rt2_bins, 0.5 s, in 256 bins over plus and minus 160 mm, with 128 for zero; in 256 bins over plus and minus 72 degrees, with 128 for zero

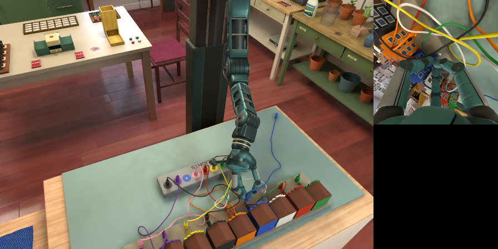R 666 -246 913, 56 -4 -83, -35 89 -28, 3, tips 0 -14 152, 2 1 150, -12 7 152. Base. Camera 1037 -615 1708, -66 28 -70, 39 92 0

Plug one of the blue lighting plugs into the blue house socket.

0 126 129 123 128 137 127 255 128 130 127 125 127 126 131 126 126 128 128 128
